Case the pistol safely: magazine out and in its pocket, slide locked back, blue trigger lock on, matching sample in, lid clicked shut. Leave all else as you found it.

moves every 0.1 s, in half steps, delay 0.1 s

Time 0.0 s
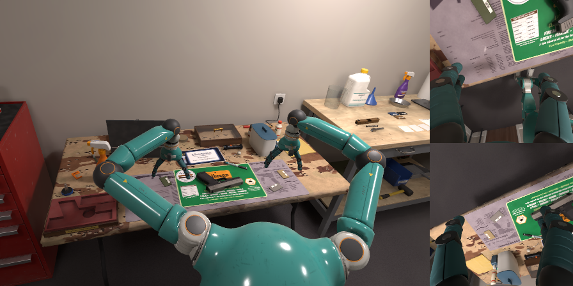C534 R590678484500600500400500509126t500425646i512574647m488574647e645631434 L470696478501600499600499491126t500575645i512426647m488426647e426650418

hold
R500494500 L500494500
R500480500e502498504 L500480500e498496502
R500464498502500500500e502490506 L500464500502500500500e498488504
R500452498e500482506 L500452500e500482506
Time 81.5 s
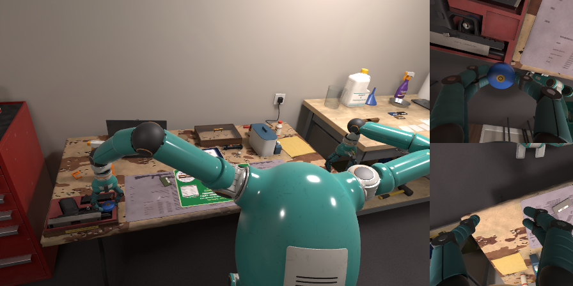C534 R664690500500600500400500498076t500453646i512546647m488546647e717628448 L412709442500600500589500545038t500528645i512473646m488473646e462606408

hold
hold
L467500513
L430502526
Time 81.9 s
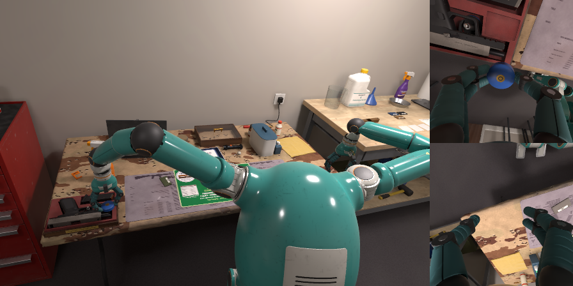C534 R664690500500600500400500498076t500453646i512546647m488546647e717628448 L412709442500600500589500545038t500528645i512473646m488473646e462606408

L418506530
L421506530
L423506527
L430506526
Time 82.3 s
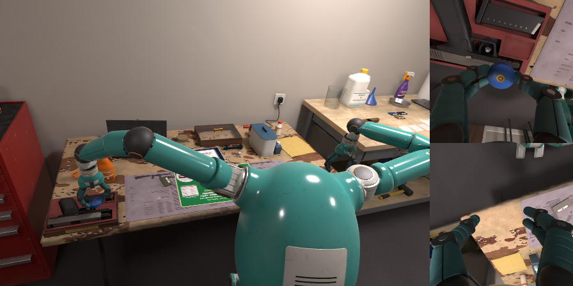C534 R664690500500600500400500498076t500453646i512546647m488546647e717628448 L396711448501600500589499545038t500528645i512473646m488473646e453616416

L458504516
L485502505
hold
hold
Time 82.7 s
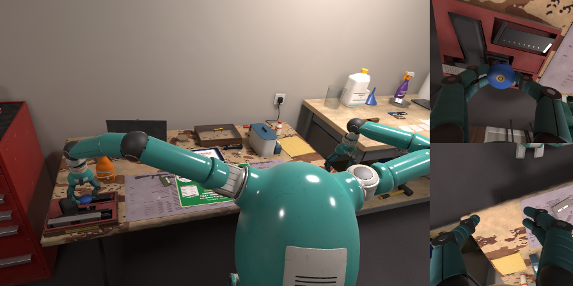C534 R664690501500600500400500498076t500453646i512546647m488546647e717628448 L386712452500600500589500545038t500528645i512473646m488473646e449624424

L501512499
L503528497
L501534496
L500532497
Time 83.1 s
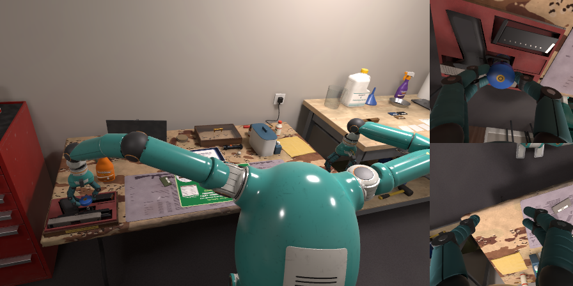C534 R664690500500600500400500498076t500453646i512546647m488546647e717628448 L386715452500600500589500545038t500528645i512473646m488473646e449625424

L500526500
L500518500
L500514500
L501516499
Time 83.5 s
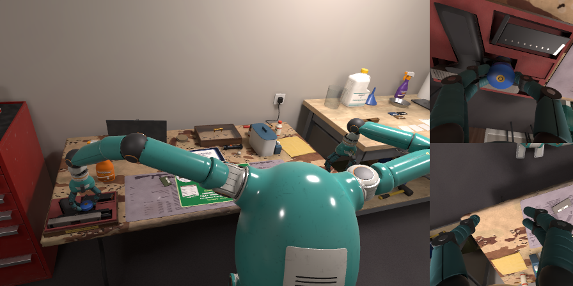C534 R664690500500600500400500498076t500453646i512546647m488546647e717628448 L386720451500600500589500545037t500528645i512474646m488473646e448627426

hold
L501516501
hold
hold
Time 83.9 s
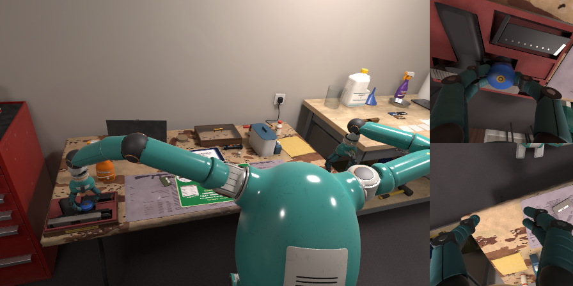C534 R664690500500600500400500498076t500453646i512546647m488546647e717628448 L386720451499600501589500545037t500528645i512474645m488473646e448627426

L501502501
L501490501
L501484501
L501482499
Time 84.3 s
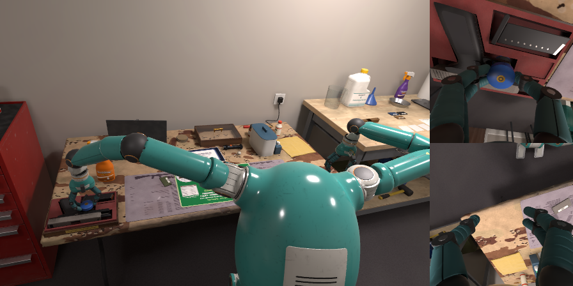C534 R664690500500600500400500498076t500453646i512546647m488546647e717628448 L386720451500600500589500545037t500528645i512474646m488473646e448627426

L503492500
L501504501
L500512500
L500516500
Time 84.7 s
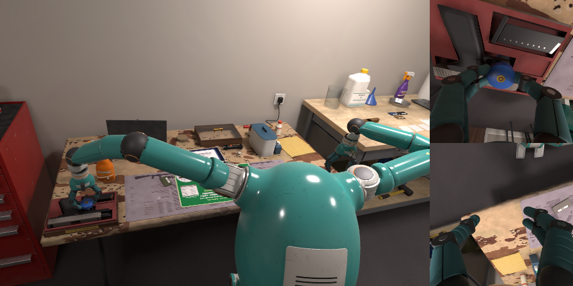C534 R664690500500600500400500498076t500453646i512546647m488546647e717628448 L387719451500600500589500545037t500528645i512474646m488473646e448626425

L500516500
L500516500
L500510500
hold
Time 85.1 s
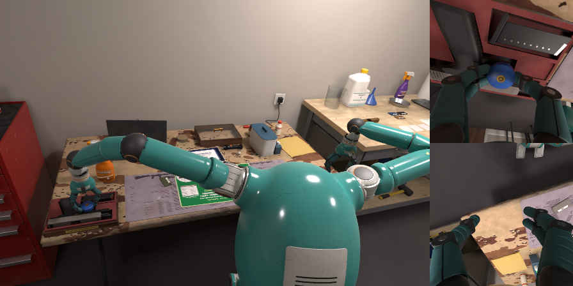C534 R664690500500600500400500498076t500453646i512546647m488546647e717628448 L387722451500600500589500545037t500528645i512474645m488473646e448628427

hold
Lt500487497i500511497m500511497
L500500500t500501500i500501500m500501500
Lt500501500i500499500m500499500
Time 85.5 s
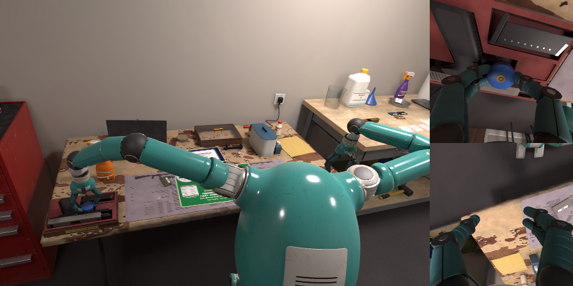C534 R664690500500600500400500498076t500453646i512546647m488546647e717628448 L387722451500600500589500545038t500528645i512474646m488473646e448628427

L500498500t500502500i500497500m500497500
L500494500t500502500i500496500m500496500
L500486500
L500478500
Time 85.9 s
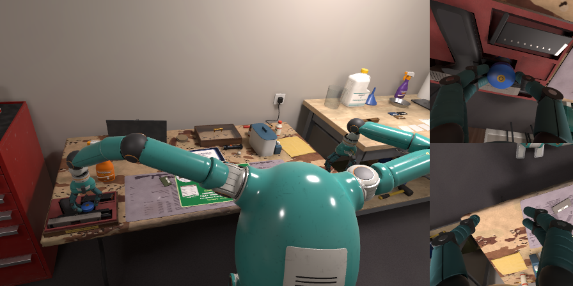C534 R664690500500600500400500498076t500453646i512546647m488546647e717628448 L387721451500600500589500545045t500532645i512470646m488469646e448627426

L500474500
L500484500i500499500
Lt500501500i500498500m500499500
hold
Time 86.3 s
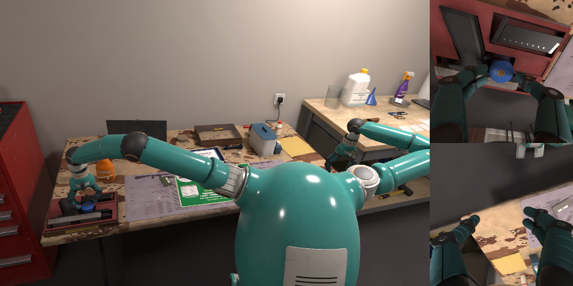C534 R664690500500600500400500498076t500453646i512546647m488546647e717628448 L387717451500600500589500545047t500533645i512469646m488468646e449625425

Lt500501500i500498501m500499501
Lt500496500i500503501m500503501
Lt500488500i500511500m500511500
Li500512500m500512500
Lt500489500i500512500m500512500
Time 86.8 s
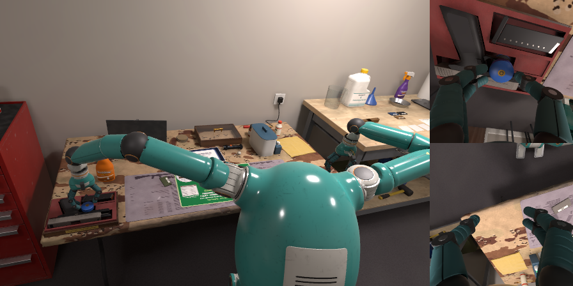C534 R664690500500600500400500498076t500453646i512546647m488546647e717628448 L386717451500600500589500545036t500526645i512473647m488473647e449625425

Lt500494498i500505499m500505499
Lt500498500i500502500m500503500
Lt500495499i500504499m500504499
Lt500486495i500511496m500511496
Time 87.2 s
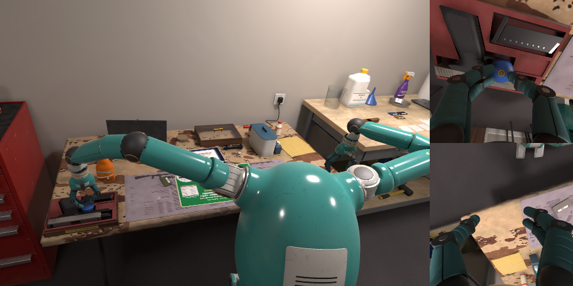C534 R664690500500600500400500498076t500453646i512546647m488546647e717628448 L386717451500600500589500545021t500519645i512481646m488481646e449625425

Lt500498500i500502500m500502500
Lt500492497i500507498m500508498
Lt500508503i500496502m500495502
hold
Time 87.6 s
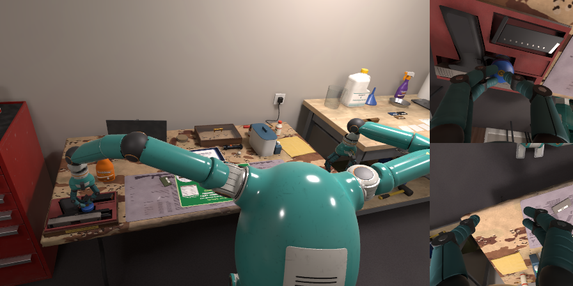C534 R664690500500600500400500498076t500453646i512546647m488546647e717628448 L386717451500600500589500545008t500512643i512487645m488487645e449625425

Lt500507503i500495502
hold
hold
hold
hold
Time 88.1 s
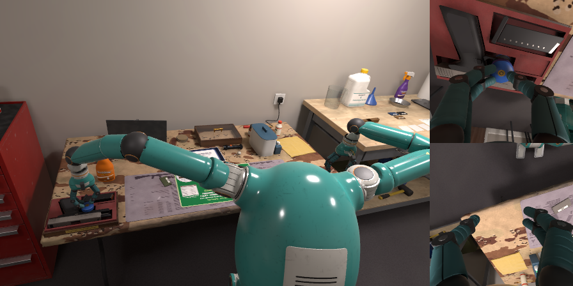C534 R664690500500600500400500498076t500453646i512546647m488546647e717628448 L386717451500600500589500545018t500518645i512483646m488483646e449625425

hold
L500502500
L500508500
L500514500
L500520500
L500524500
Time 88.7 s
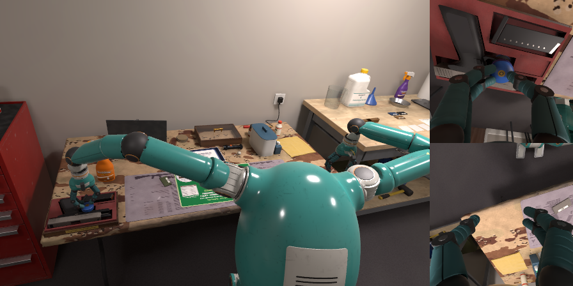C534 R664690500500600500400500498076t500453646i512546647m488546647e717628448 L386718451499600501589500545018t500518645i512483646m488483646e448626425

L500530500m500500501
L500534500
Lt500496499i500502500m500502500
L501536501t500491498i500505499m500505499
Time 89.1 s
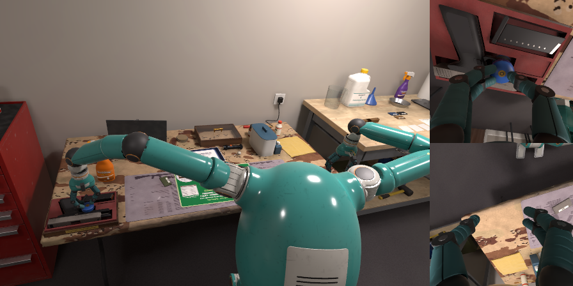C534 R665691500500600500400500498076t500453646i512546647m488546647e717628448 L386718451499600501589500545018t500519645i512484646m488484646e448626426

Lt500486495i500509497m500509497
Lt500484495i500510497m500510497
L499532499t500486495i500508497
L493516496t500496499i500497500m500498500
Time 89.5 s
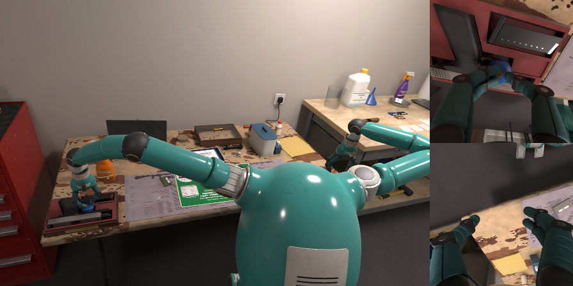C534 R664691500500600500400500498076t500453646i512546647m488546647e717628448 L387719452500600501589499545000t500509641i512493643m488492643e448627426

L497500497t500515504i500482504m500483504
L500490500t500526506i500474505m500474505
L501484501t500527505i500476504m500476504
L500488500t500519501i500482501m500483501
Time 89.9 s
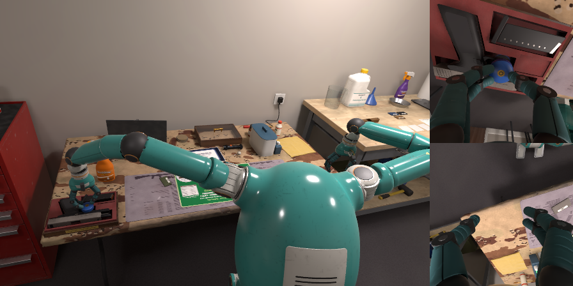C534 R664690500500600500400500498076t500453646i512546647m488546647e717628448 L387718451500600500589500545032t500525645i512476646m488475646e448626425

Lt500507500i500493500m500493500
Lt500501500m500498500
Lt500498500i500501500m500501500
hold
hold
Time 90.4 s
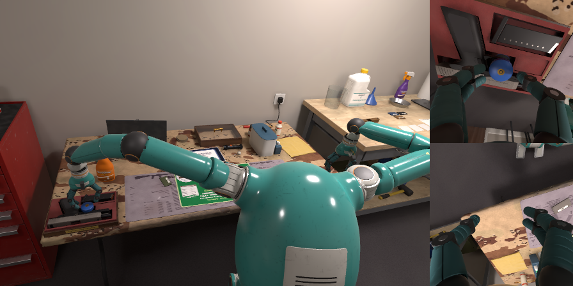C534 R664690500500600500400500498076t500453646i512546647m488546647e717628448 L386716451500600500589500545053t500535646i512466647m488465647e449625425

hold
L500502500
L500508500
L500516500
L500524500
L500526500
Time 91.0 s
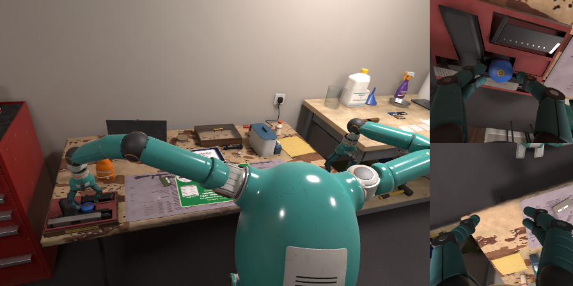C534 R664690500500600500400500498076t500453646i512546647m488546647e717628448 L387719451500600500589500545052t500535646i512466647m488466647e448626426

L500518500
hold
hold
hold
Lt500491500i500509500m500508500
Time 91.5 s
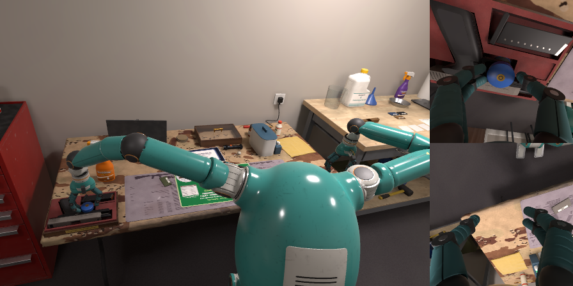C534 R664690500500600500400500498076t500453646i512546647m488546647e717628448 L387722451500600500589500545052t500535646i512466647m488466647e448627427

Lt500496500i500503500m500502500
Lt500488497i500509498m500510498
Lt500479493i500516496m500517496
Lt500472489i500521493m500522493
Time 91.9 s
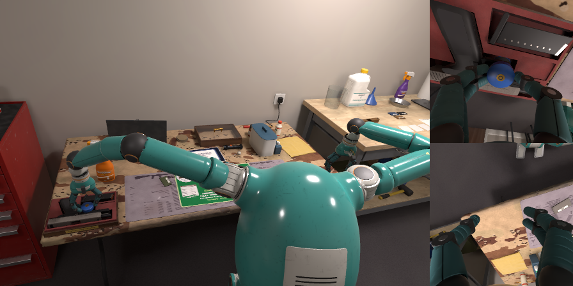C534 R664690500500600500400500498076t500453646i512546647m488546647e717628448 L387722451500600500589500545041t500529645i512471646m488471646e448627427

Lt500474490
L500494500t500473490i500521494m500522494
L501488501
L500488500m500522493
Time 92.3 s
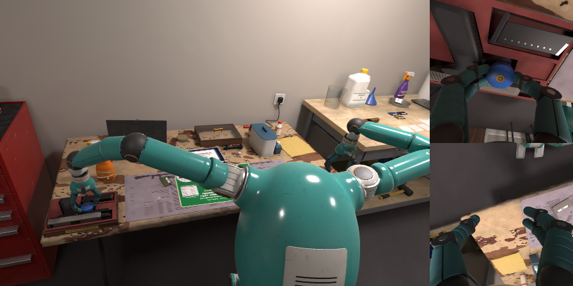C534 R664690500500600500400500498076t500453646i512546647m488546647e717628448 L387722451500600500589500545038t500527645i512473646m488472646e448627427

L500492500m500523493
hold
hold
L500500500t500487496i500511497m500512497
L500506500t500499500i500501500m500501500
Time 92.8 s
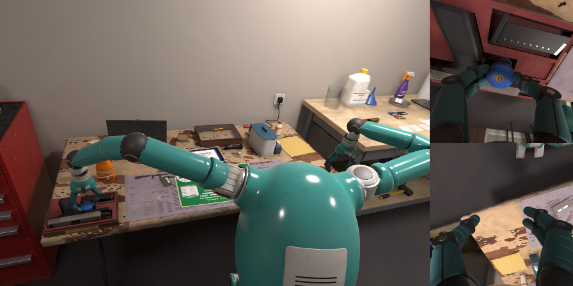C534 R664690500500600500400500498076t500453646i512546647m488546647e717628448 L387721451500600500589500545038t500527645i512473646m488472646e448627426

Lt500501500i500499500m500499500
Lt500502500i500497500m500497500
Lt500502500i500496500m500496500
L500498500t500505500i500493500m500493500
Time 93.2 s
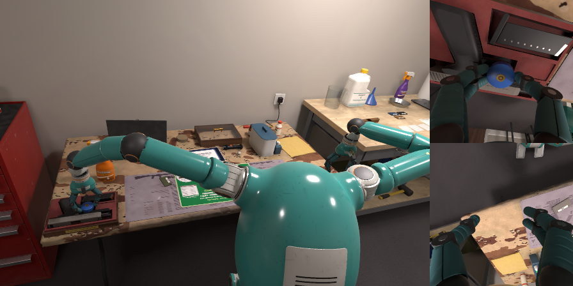C534 R664690500500600500400500498076t500453646i512546647m488546647e717628448 L386722451500600500589500545044t500531645i512470646m488470647e448627427

L500488500t500506500m500495500
L501472499t500505500i500496500
L506450500e509478476
L513436504500502500500t500501500e511472467
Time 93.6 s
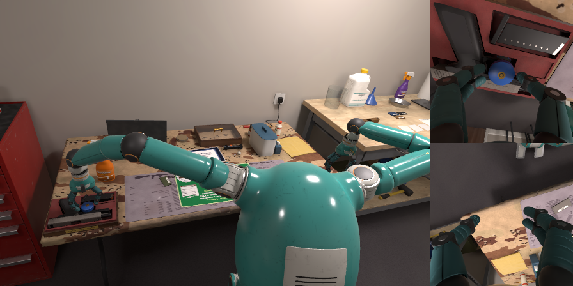C534 R664690500500600500400500498076t500453646i512546647m488546647e717628448 L387717451500600500589500545055t500537645i512464646m488464647e449624424

L540450512500508500500
L572476523499514499500
L593492529499518499500
L602498531500518500500
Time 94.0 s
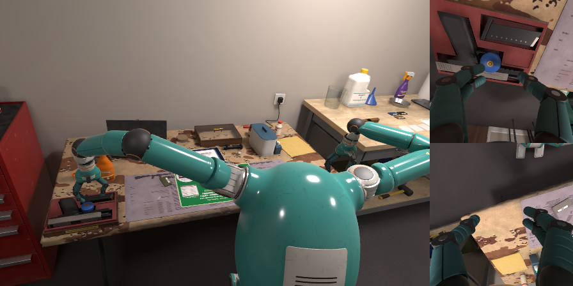C534 R664690500500600500400500498076t500453646i512546647m488546647e717628448 L398709455500600500592501538056t500537645i512464646m488464647e454615416

L606502532501520499500
L605504531501520499500
L606504532501520499500
L605502534501518499500e517480491
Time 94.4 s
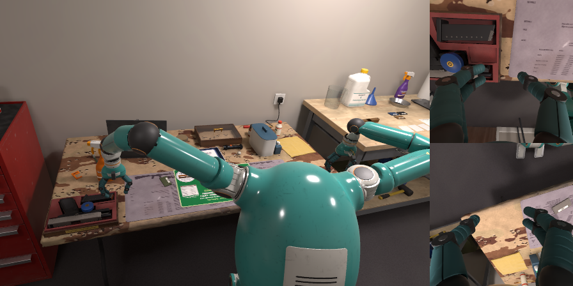C534 R664690500500600500400500498076t500453646i512546647m488546647e717628448 L421709461499600500597501524056t500537645i512464646m488464647e460607413

L601502538499518499500e510488498
L598502544499520499500
L595504550501520499500
L593502558501520499500
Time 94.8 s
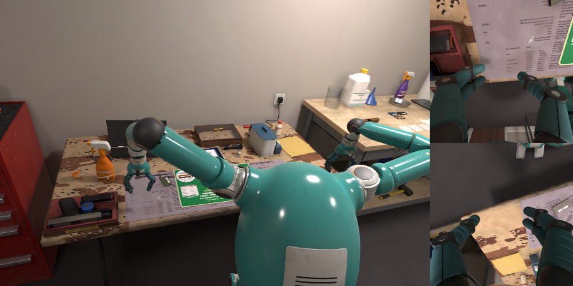C534 R664690500500600500400500498076t500453646i512546647m488546647e717628448 L443709470499600499600501509056t500537645i512464646m488464647e462605414

L589502560500520500500
L589502563500520500500
L589502566500520497500
L588504564500518497500
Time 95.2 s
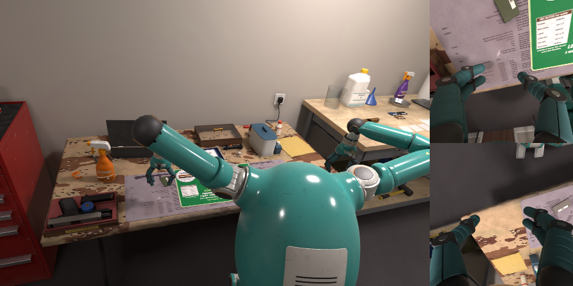C534 R664690500500600500400500498076t500453646i512546647m488546647e717628448 L461710482499600500600501496056t500537645i512464646m488464647e459608421

L590504561500518500500
L593502556500520500500
L595502547501518499500
L599502537501518499500
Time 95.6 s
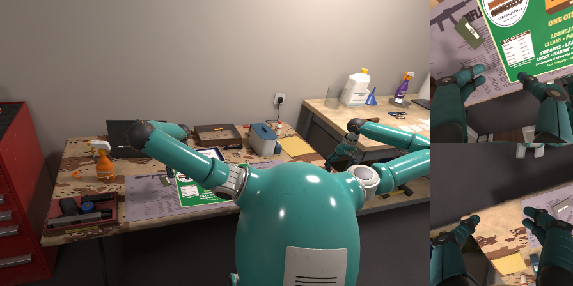C534 R664690500500600500400500498076t500453646i512546647m488546647e717628448 L483710496500600499598500480056t500537645i512464646m488464646e449627437

L604502525501518499500e488606581
L608504518500516500500
L608502515501516501500
L610504514500516500500
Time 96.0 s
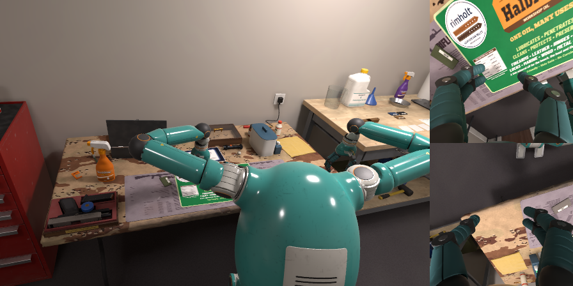C534 R664690500500600500400500498076t500453646i512546647m488546647e717628448 L506711501500600500595500467056t500537645i512464646m488464646e449651457

L610504514500516500500
L610502514500516500500
L608502513501516499500e575542593
L608502513500516497500e583518587
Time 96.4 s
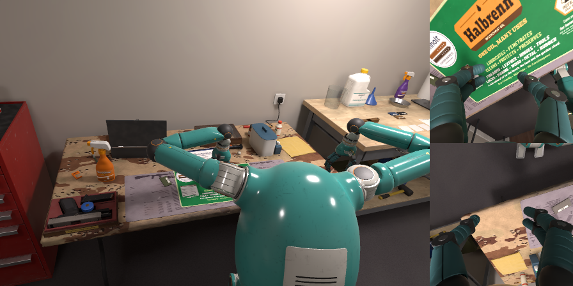C534 R664690500501600500400501498076t500453646i512546647m488546647e717628448 L530711504499600500590501456056t500537645i512464646m488464646e464665480

L608502513499518499500e585504581
L610502514500518500500e591494576
L608502515501518499500e595488565
L607502517501520499500e596494556
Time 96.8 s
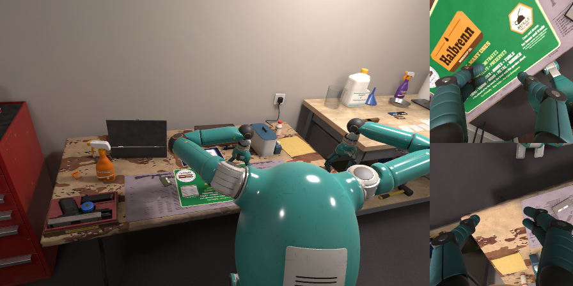C534 R664690500501600500400501498076t500453646i512546647m488546647e717628448 L554712507499600500583501444056t500537645i512464646m488464646e484664497

L608502518500522500500
L607504517499520499500
L610502517500520497500
L608502518501520499500
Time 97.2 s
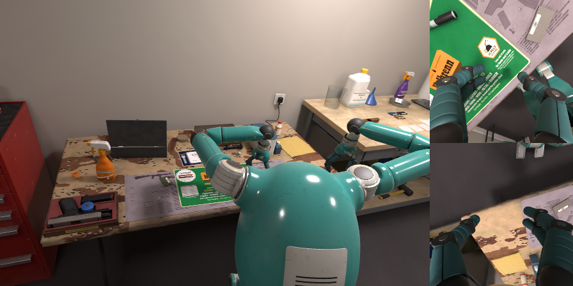C534 R664690500501600500400501498076t500453646i512546647m488546647e717628448 L578712511499600499573500432056t500537645i512464646m488464646e507665506

L604504517501520499500
L594506513501518499500
L557506509501512499500
L519502503
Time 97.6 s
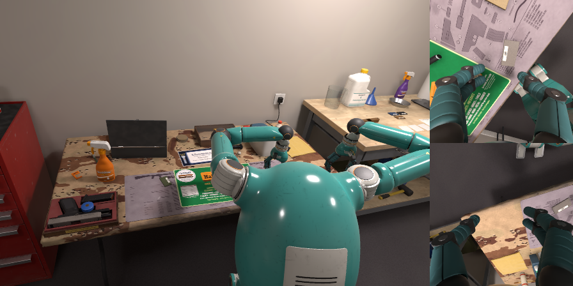C534 R664690500501600500400501498076t500453646i512546647m488546647e717628448 L598713514500600499564500423056t500537645i512464646m488464646e524664508

hold
hold
hold
hold
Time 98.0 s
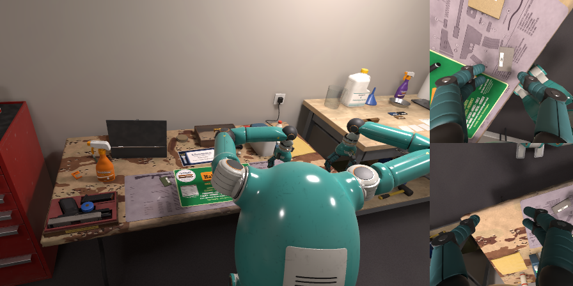C534 R664690500500600500400500498076t500453646i512546647m488546647e717628448 L600713515500600500562500422056t500537645i512464646m488464646e526664508

Lt500497500i500502500m500502500
Lt500489498i500508499m500508499
Lt500496500i500503500m500503500
Lt500488498i500510499m500510499
L503516497500502500500t500504501i500498500m500498500
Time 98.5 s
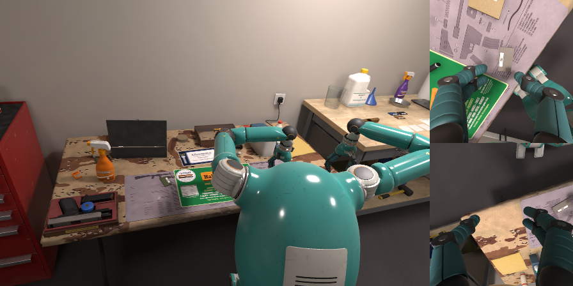C534 R664690500500600500400500498076t500453646i512546647m488546647e717628448 L600713515500600500562500422044t500530644i512469646m488469646e526664508

L508544491500506500500
L512564490500508500500i500495501m500495501
L511566491500506500500
L505558494500504500500
